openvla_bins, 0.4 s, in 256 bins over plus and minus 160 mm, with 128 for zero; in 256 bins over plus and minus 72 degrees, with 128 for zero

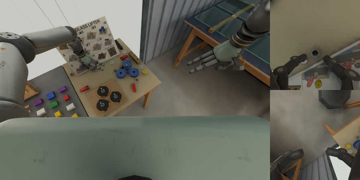R 356 -101 485, 0 43 90, -100 1 -1, 45, tips 0 -32 129, 23 101 131, 0 31 130, -23 101 131. L -360 -180 836, 6 43 90, -100 -4 8, 36, tips 0 28 145, 23 -102 129, 0 -26 147, -23 -103 129. Base. Camera 727, 0 -42 -91

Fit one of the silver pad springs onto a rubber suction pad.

128 128 128 128 128 128 91 128 128 128 128 128 128 128 128 128 128 128 128 129 129 130 128 128 128 74 128 128 128 128 128 128 128 128 128 128 128 128 128 128 128
